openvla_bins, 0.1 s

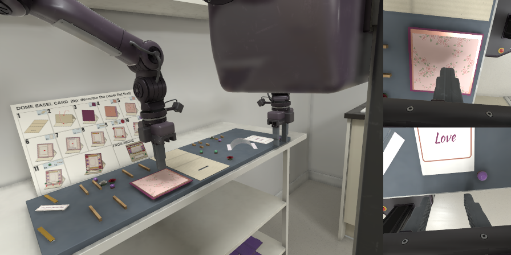R 343 51 887, 9 97 24, 75 -22 62, 50. L -84 101 633, 10 96 25, 66 12 -75, 0. Base. Camera 1221, -8 -97 -24

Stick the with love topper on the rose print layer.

122 119 133 128 128 128 117 143 123 142 127 128 129 0 128 128 128
